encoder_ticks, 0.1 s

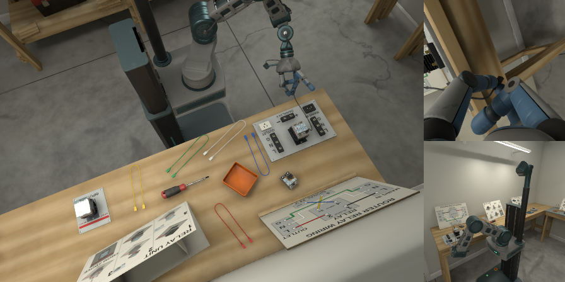R joints -56 69 52 107 54 14 -47, 430 -200 830, -20 -76 -61, 90 10 -42, 0, tips 0 -6 156, -24 0 99, 0 14 156, -126 0 136. Torso joints 574. Base. Camera -96 -754 1996, 8 38 -92, 92 -37 -7
1407,2837,2642,3270,2664,2202,1509,0,0,-6,156,-24,0,99,0,14,156,-126,0,136,574,0,0,2048

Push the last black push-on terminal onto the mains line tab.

1391,2875,2586,3236,2648,2293,1574,0,0,5,149,-24,0,99,0,1,150,-126,0,136,573,0,0,2048
